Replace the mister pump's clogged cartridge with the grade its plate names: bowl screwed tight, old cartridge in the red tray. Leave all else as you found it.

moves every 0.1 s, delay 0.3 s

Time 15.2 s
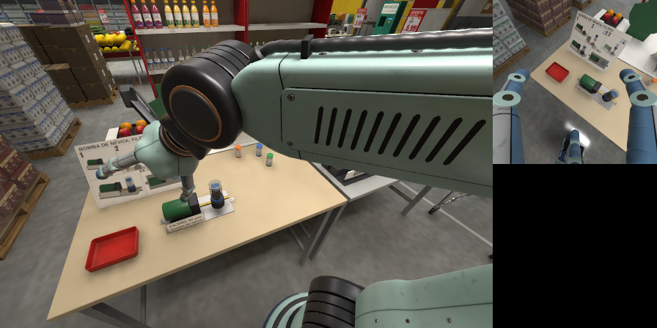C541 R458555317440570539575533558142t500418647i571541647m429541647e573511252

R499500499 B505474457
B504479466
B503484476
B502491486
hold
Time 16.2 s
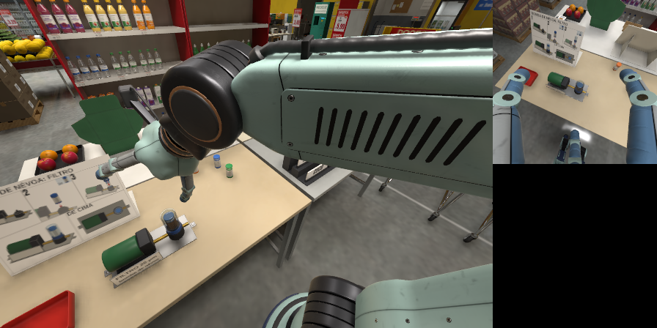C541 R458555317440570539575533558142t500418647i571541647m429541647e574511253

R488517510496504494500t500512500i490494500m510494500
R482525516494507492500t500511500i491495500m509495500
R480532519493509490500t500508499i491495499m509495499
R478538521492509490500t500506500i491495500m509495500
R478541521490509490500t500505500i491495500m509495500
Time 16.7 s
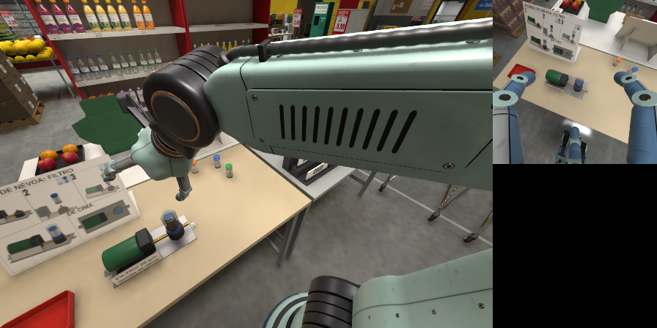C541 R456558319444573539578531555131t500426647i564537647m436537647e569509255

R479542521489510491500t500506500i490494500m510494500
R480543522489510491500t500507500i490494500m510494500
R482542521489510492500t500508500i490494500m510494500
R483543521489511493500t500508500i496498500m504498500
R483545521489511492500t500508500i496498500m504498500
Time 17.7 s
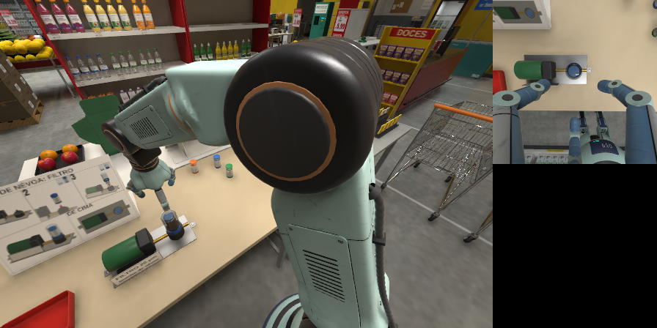C541 R436604341486598517599512512081t500450647i541524647m459524647e515512287

R491532512494508497500t500498501i509506502m491506502
R494523508495506499500
R497512504t500494501
R499503501500501500500
Ri502501500m498501500
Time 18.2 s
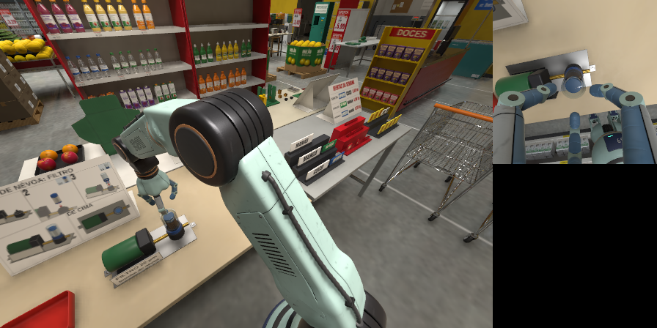C541 R429627349500600501600500490062t500458646i532519646m468519646e495527302

hold
hold
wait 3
R502511495
R503523491
R502531493
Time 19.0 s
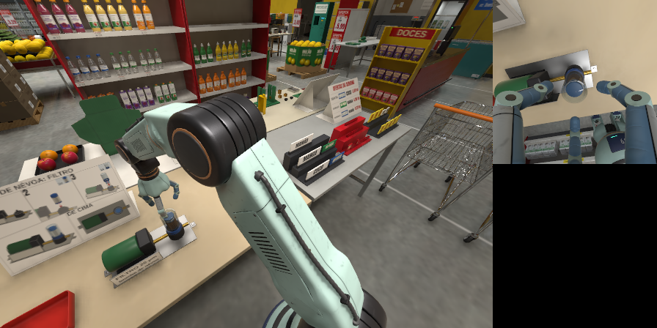C541 R429629350500600500599500488076t500454647i539523647m461523647e493529304

R501533497
R500527500
R500517500
R500508500
hold
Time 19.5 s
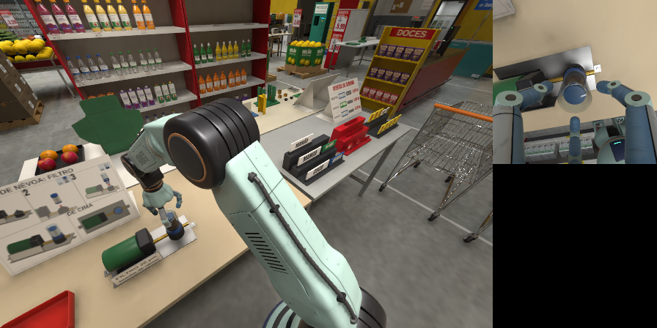C541 R430639348500600500599500488076t500454647i539523647m460523647e491532305

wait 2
Rt500505500i496497500m504497500
hold
Rt500505500i496497500m504497500
Rt500505500i496498500m504498500
Rt500505500i495498500m505498500
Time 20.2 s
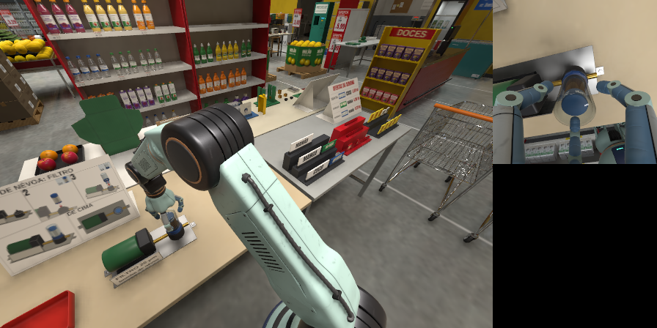C541 R430646347500600500599500488074t500455647i539523647m461523647e489534306

Rt500506500i495498500m505498500
Rt500506500i495497500m505497500
Rt500506500i496497500m504497500
Rt500501500i496497500m504497500
Ri500499500m505497500
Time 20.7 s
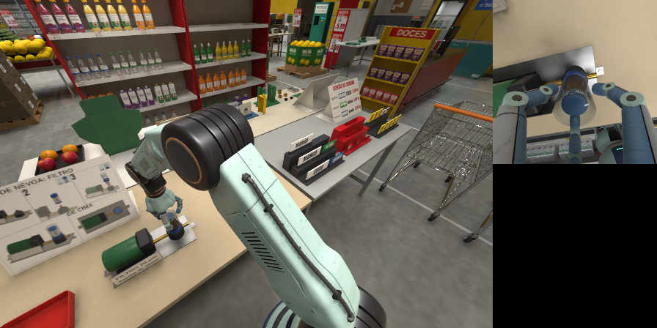C541 R430646347500600500599500488058t500464647i532519647m468519647e489534306

Rt500508498i492495498m508496498
Rt500522492i477487490m522487490
Rt500532485i464480479m534480479
Rt500534483i461478475m537478475
hold
Ri462477475
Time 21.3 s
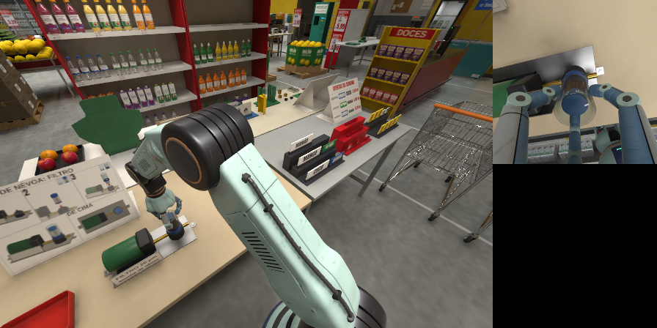C541 R430646347500600500599500488048t500468647i528517647m473516646e489534306

Rm536478476
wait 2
R501499500500488500500
R501499500500474500500
R501499500500462500500i465475476m538481476
R501499499500452500500i467473477m540483476
R501498498500446499500
R501498499500446499500
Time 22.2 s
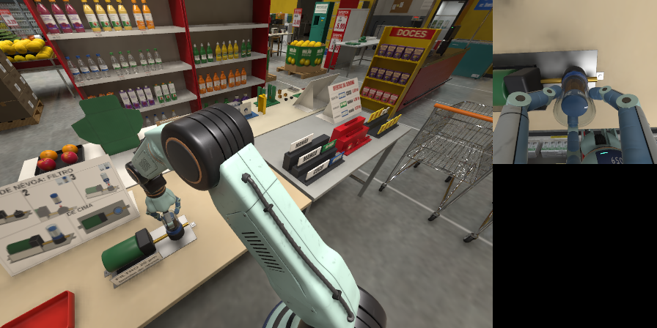C541 R430646348500600500599500513047t500468646i524519646m470513646e489534306

R501499500500446500500
R501498500500447500500t500532484i465474475
R501498500500448500500
R501499500500448500500
R501499500500447499500
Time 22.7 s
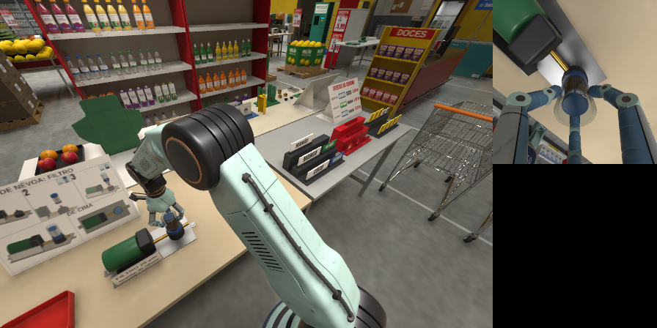C541 R430646347500600500552500585047t500469646i527517646m473516646e489534306

R500498500500447499500
R500498500500446500500
R501499500500448500500
R500499500501448500500i463475475m536478476
R500498500501448499500
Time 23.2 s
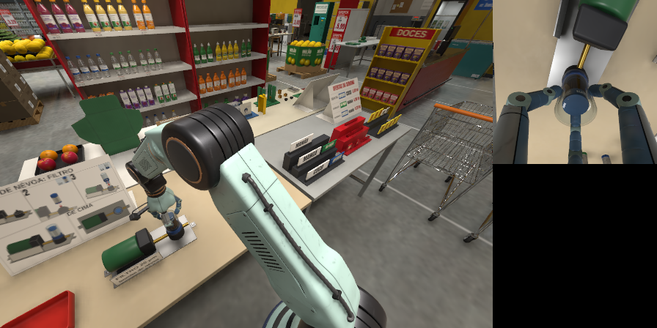C541 R430646348500600500449500586047t500469646i528516646m474516646e489534306

R500498500500447499500
R500499500500447499500
R501499499500447500500
R501498499501448500500
R501499500501448500500
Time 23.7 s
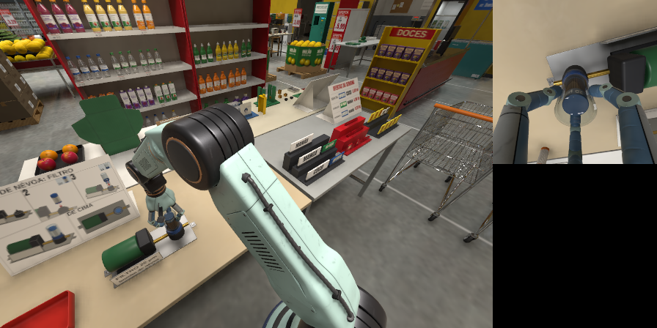C541 R430646348500600500400500504047t500469646i528517646m474516646e489534306

R501499500500447500500
R501498500500447499500
R501499499501448500500
R501499499501448500500
R501498500501448500500
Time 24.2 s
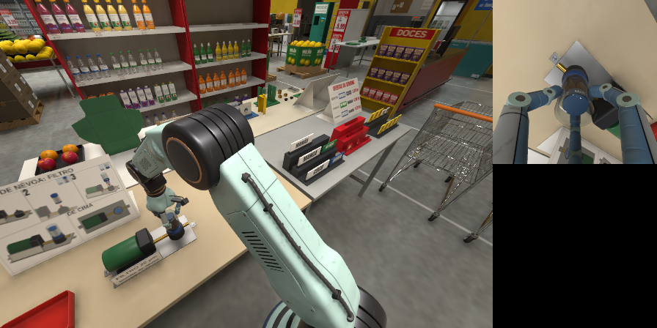C541 R430646348500600499442499419047t500469646i528517646m474516646e490534307

R501499500500448500500
R501499500500449500500
R501499500500457500500
R501499500501468500500
R501499500501482500500
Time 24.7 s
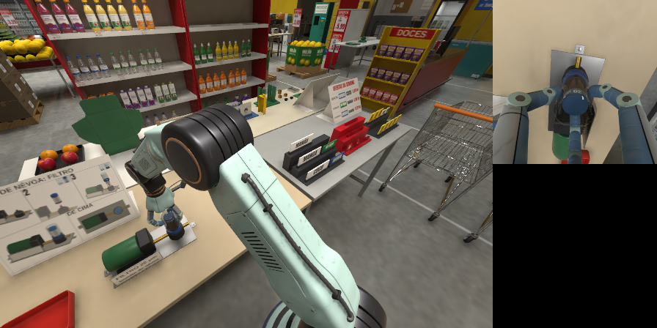C541 R430646348500600500535500406047t500469646i528517646m473516646e489534307

hold
hold
Rt500525490i471480483m529483484
Rt500509497i489492496m511494496
R501499501500501500500t500499500i501500500m499500500
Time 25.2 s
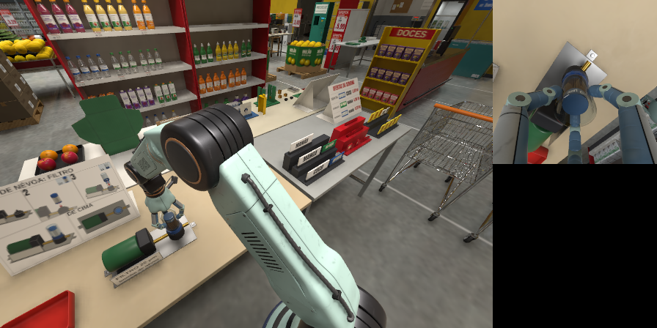C541 R430646347500600500569500427048t500468646i528517646m473516646e489534306

R501499501500504500500t500497500i503501500m498501500
R501499500500513501500t500496500i504502500m497502500
R501500500500525501500t500495500i505502500m495503500
R500500500500539500500t500495500i503502500m494503500
R500500500500550500500t500498500m497501500
R500500500500554500500
R500501500499555500500
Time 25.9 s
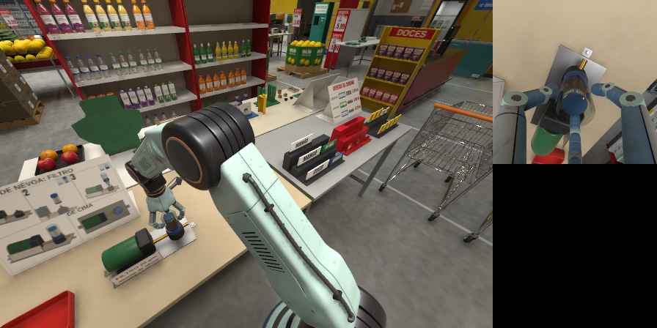C541 R430645348500600500547500411059t500462646i533519647m468519647e489533306

R500501500499555500500
R500500500500556500500
R500500500500555500500
R500500500500555500500
R500500500500555500500
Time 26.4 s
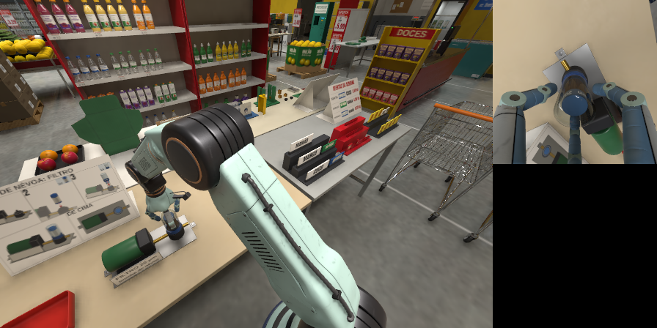C541 R430645348500600500449500414062t500461646i533520647m466520646e489534306

R500500500500555501500
R500500500500556501500
R500500500500555500500
R500500500500555500500
R500500500500555500500
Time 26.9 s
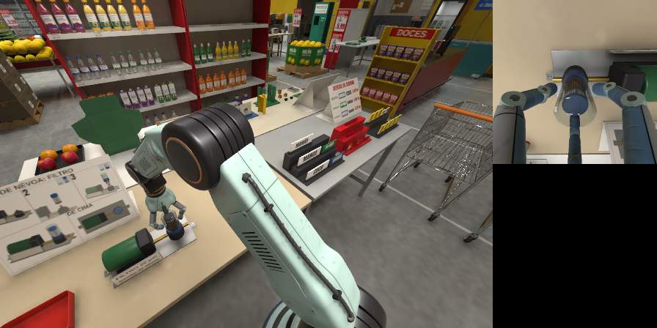C541 R430645348500600500400500501062t500461646i533520647m466520646e489533306

R500500500500554500500
R500500500500555501500
R500500500500555501500
R500499500499555501500
R500500500499555500500
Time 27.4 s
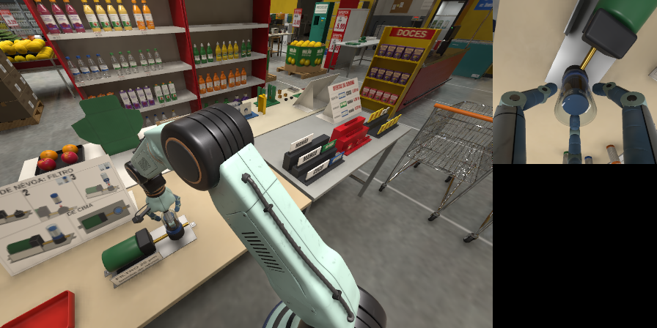C541 R430645348500600500450500587062t500461646i533520647m466520646e489534306

R500500500500554500500
R500500500500545500500
R500500500500534500500
R500500500500519500500
hold
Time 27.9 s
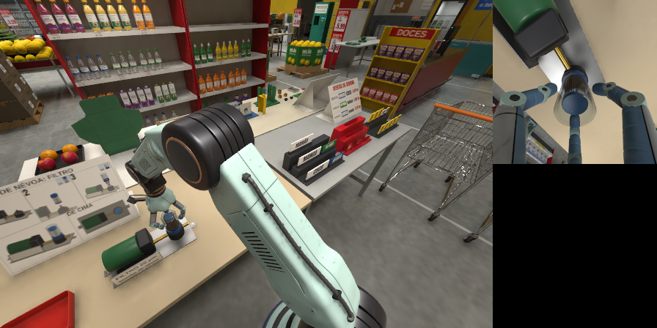C541 R430645348500600500547500588062t500461646i533520647m466520646e489534306

hold
hold
Rt500505500i496497500m504498500
R500500500500499500500
Rt500505500i496497500m504498500
R500500500500499500500t500505500i496497500m504498500
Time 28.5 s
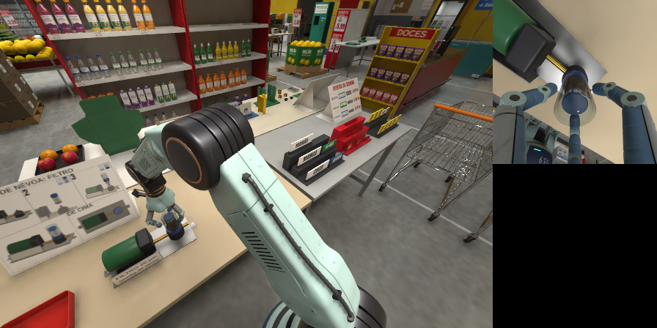C541 R430645348500600500566500575062t500461646i533520647m466519646e489534306

Rt500499500i500499500m504498500
R500500500500499500500t500499500i501500500m504498500
Rt500507498i492495497m507496498
R500500500500497500500t500520493i476486490m522487490
R500500500500486500500t500530487i464479479m534480479
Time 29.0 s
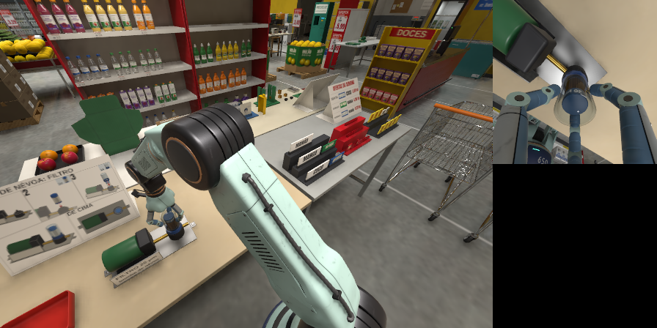C541 R430645348500600500565500576053t500465647i530517647m471517647e489534306

R500500500500474500500t500532484i461478475m538479475
R500499500500461500500t500531485i462478476
R500499500500450500500m538480476
R500499500500446500500
R500499500500445500500
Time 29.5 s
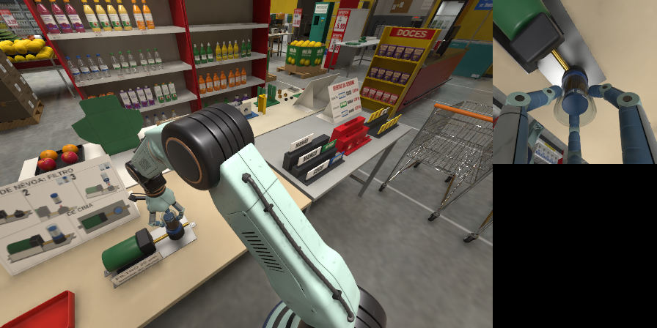C541 R430645347500600500542500591048t500469646i528517646m472515646e489534306

R500499500500445500500
R500499500500445500500
R500499500500445500500
R500499500501446500500
R500499500501446500500
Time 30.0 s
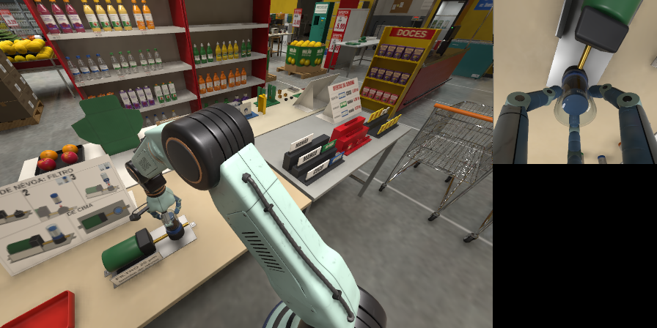C541 R430645347500600500454500589047t500469645i528517646m472515646e489534306

R500499499500445499500
R500499499500445499500t500530486i463477476m539481476
R500499499500446500500
R500499499500445500500
R500499499501445500500
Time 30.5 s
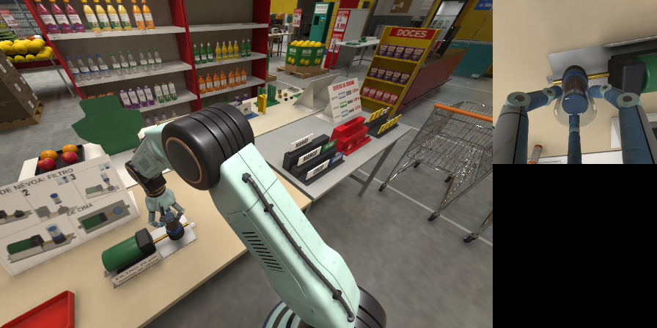C541 R430645347500600500400500496047t500469645i527517646m472515646e489534306

R500499499501445500500
R500499499500446499500
R501499499500445499500
R501499499500446500500
R501499499500446500500
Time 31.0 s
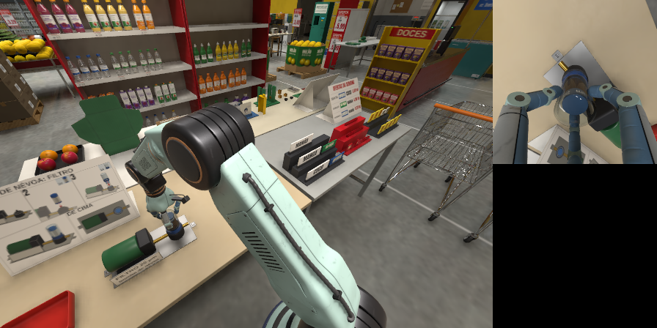C541 R430645348500600500452500412047t500469645i528517646m472515646e490533306

R501499499501447500500
R501499499501455500500
R501499499500467500500
R501499499500481500500
Rm539482476
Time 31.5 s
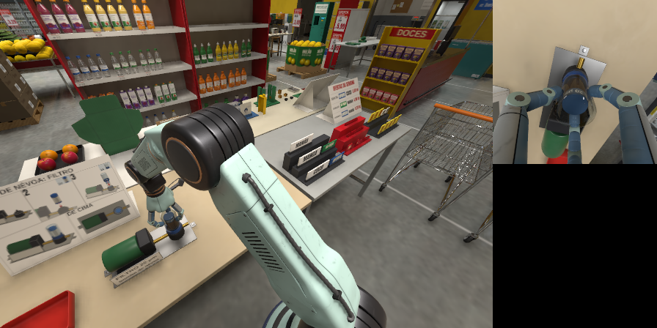C541 R430645348500600500548500412047t500469645i528516646m472515646e490533306

hold
hold
Rt500516494i479488491m522490491
R501499499500501500500t500499500i499500500m500499500
Rt500498500i501501500m498501500
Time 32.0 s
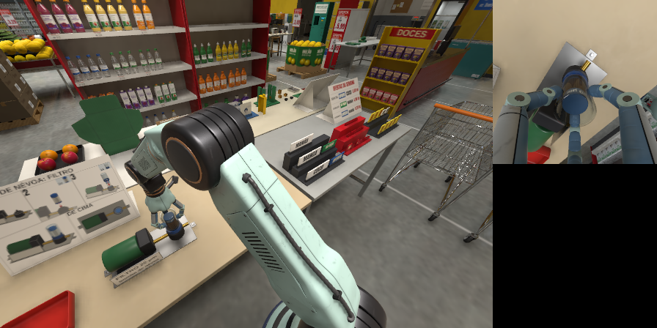C541 R430645347500600500567500426048t500468646i528516646m472516646e490533306

R501499500500503500500t500497500i503502500m497502500
R501500500500513500500t500497500i503502500m497502500
R500500500500525500500
R500500500500539500500
R500500500500550500500m498501500
R500500500500554500500t500499500i501501500m498501500
R500500500500554500500m498501500
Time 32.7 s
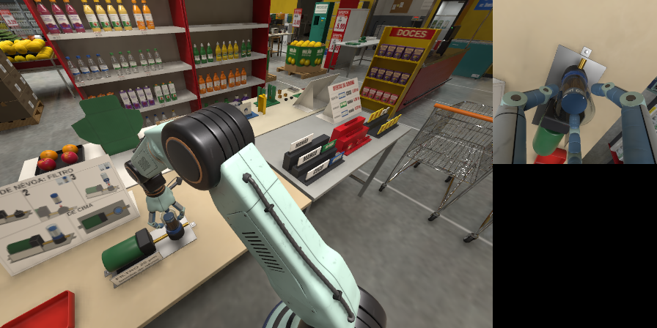C541 R430645347500600500551500414057t500463646i532518646m469517646e490533306

R500501500500555500500t500498500m499501500
R500501500500555501500
R500500501500555501500
R500499501500555500500
R500500500499555500500
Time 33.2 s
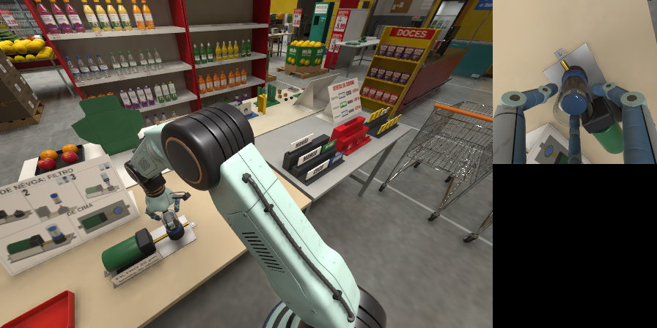C541 R430645347500600500447500415061t500462646i533519646m466519646e489533306

R500500500499555500500
R500500500500555500500
R500500500500555500500
R500500500500555501500
R500500500500555501500
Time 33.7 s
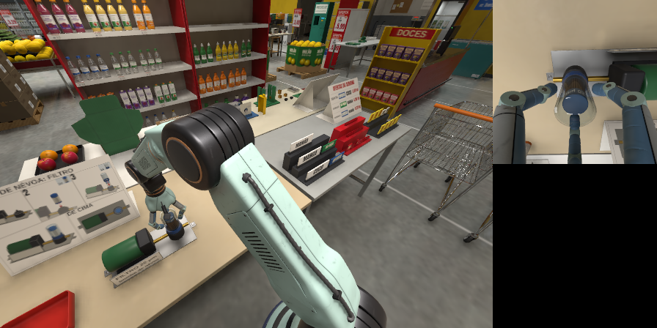C541 R430645348500600500400500503061t500461646i533519646m466519646e489533306

R500500500500555500500
R500500500500555500500
R500500500500555500500
R500500500500555500500
R500500500500556501500
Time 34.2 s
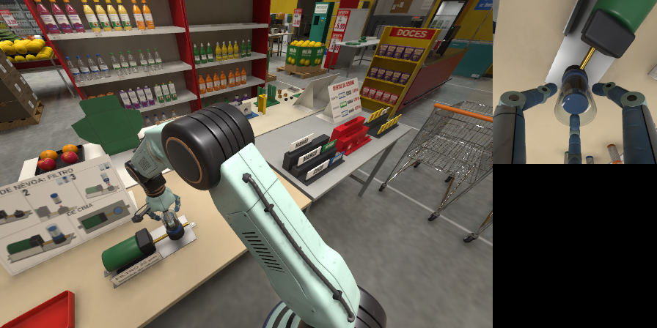C541 R430645348500600500452500588061t500461646i533519646m466519646e489533306

R500500500500553501500
R500500500500544500500
R500500500500534500500
R500500500500518500500
R500500500500506500500
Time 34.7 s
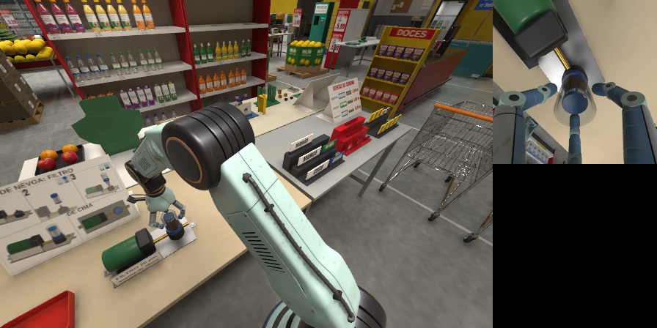C541 R430645348500600500548500588061t500461646i533519646m466519646e489533306

hold
hold
R500500500500499500500t500504500i496498500m504498500
hold
R500500500500499500500i496498500
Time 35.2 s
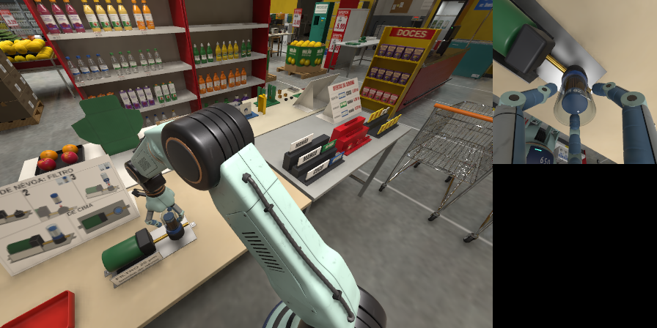C541 R430645348500600500567500574061t500461646i533519646m466519646e489533306

Rt500503500i496498500m504498500
R500500500500499500500t500504500i497498500
Ri501500500m499500500
R500500500500499500500t500510497i486491495m514492495
R500500500500497500500t500522492i471483486m528484486
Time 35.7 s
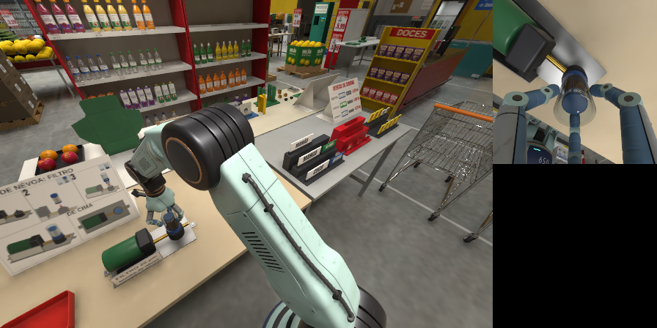C541 R430645348500600500566500575053t500465646i529517646m470517646e489533306

R500500500500486500500t500531486i462477476m538478476
R500499500500474500500t500530486i463478476
R500499499500461500500
R500499499500450500500i464479477
R500499500500446500500m537479477
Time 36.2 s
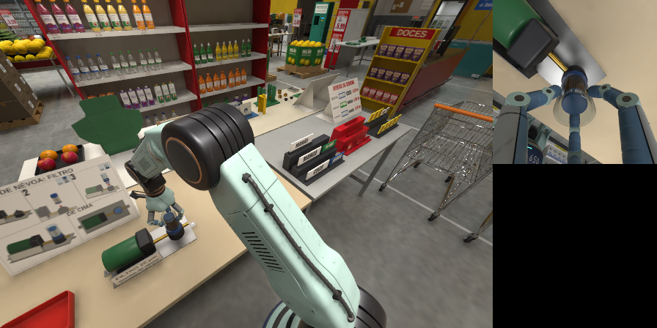C541 R430645348500600500554500584048t500468646i527516646m472516646e489533306

R500499500500446500500
R500499500500446500500
R500499500500445499500
R500499500500446499500
R500499500500446500500
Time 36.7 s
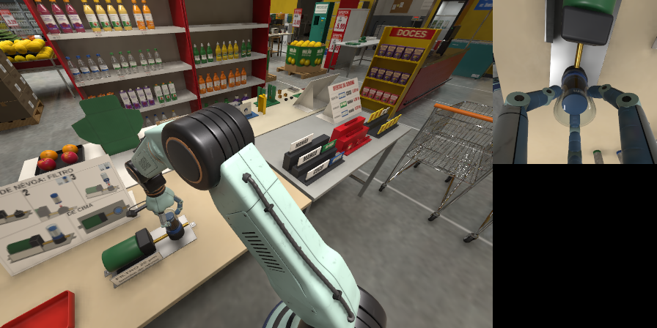C541 R430645348500600500464500593048t500468645i527517646m472516646e490533306

R501499500500445500500
R500499500500445500500
R500499500500446500500
R500499500501446500500
R500499500501445500500
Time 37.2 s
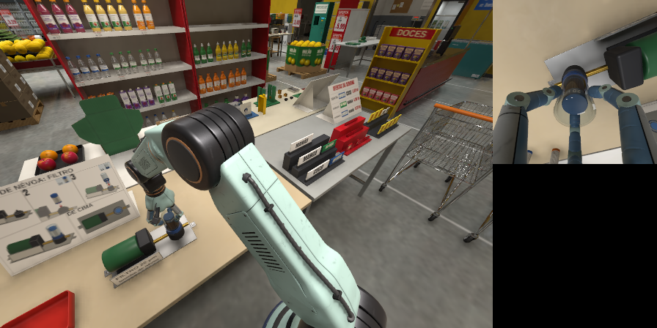C541 R430645348500600500401500517048t500468645i527517646m472516646e490533306

R500499500500445499500
R500499500500445499500
R500499500501445500500
R500499500501445500500
R500499500500445500500
